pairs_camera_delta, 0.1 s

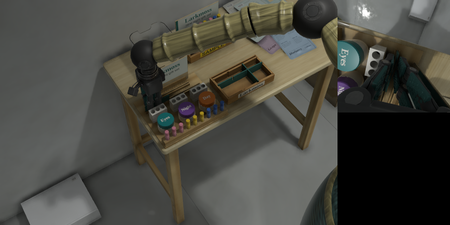R -54 -36 1596, 7 58 82, -51 -68 52, 12. Camera 1324, -6 -58 -81

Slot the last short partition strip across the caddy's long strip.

position x=+0 y=+1 z=+2 rotation rx=+0.0 ry=-0.1 rz=+0.0
